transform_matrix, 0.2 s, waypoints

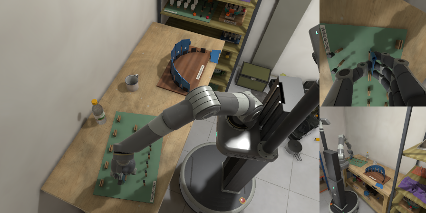R 611 313 100, 13 0 -99, 99 1 13, 0, tips 0 -13 175, 30 8 178, 0 8 177, -30 9 178. Base. Camera 361 697 1338, 9 -55 -83, -99 -15 0
matrix: -0.011 0.992 0.129 0.611 1.000 0.011 0.002 0.313 0.001 0.129 -0.992 0.100; gripper: 0.000; thumb: 0.000 -0.013 0.175; index: 0.030 0.008 0.178; middle: 0.000 0.008 0.177; ring: -0.030 0.009 0.178
base: 0.000 0.000 0.000

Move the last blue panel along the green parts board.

matrix: -0.011 0.992 0.129 0.611 1.000 0.011 0.003 0.312 0.001 0.129 -0.992 0.114; thumb: 0.000 0.003 0.169; index: 0.030 -0.001 0.175; middle: 0.000 0.003 0.175; ring: -0.030 0.001 0.175
